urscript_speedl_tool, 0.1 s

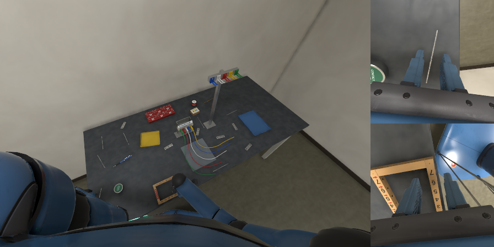R -31 941 191, -1 100 0, 42 0 -91, 40. L -532 945 133, 1 100 1, -99 1 -12, 30. Base. Camera 988, 0 80 60, 100 0 0

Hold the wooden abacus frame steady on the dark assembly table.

speedl(in_tool([0.000, 0.001, 0.078, -0.02, 0.04, 0.00]), a=5) # right
rq_move(146) # right
speedl(in_tool([0.001, 0.000, 0.082, -0.05, 0.04, 0.00]), a=5) # left
rq_move(172) # left
set_base([0.000, 0.000, 0.00])
